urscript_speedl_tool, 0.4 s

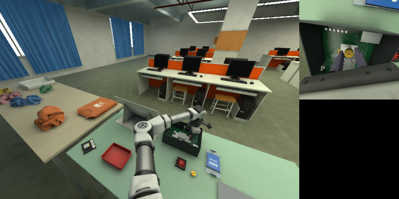R 299 597 487, 0 100 1, -13 1 -99, 31. Base. Camera 670, 0 51 86, 100 0 0

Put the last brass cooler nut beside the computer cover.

speedl(in_tool([0.000, 0.001, 0.001, 0.00, 0.01, 2.25]), a=5)
rq_move(184)
set_base([0.000, 0.000, 0.000])
